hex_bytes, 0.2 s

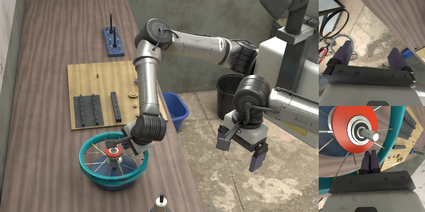R -59 894 997, -39 79 48, -53 -62 58, 3. L 230 690 748, 0 100 0, -64 0 77, 94. Base. Camera 1830, 3 60 80, 100 -5 0

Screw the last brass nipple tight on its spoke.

8007FD8028398017EFFFF800800800800800800000800800800
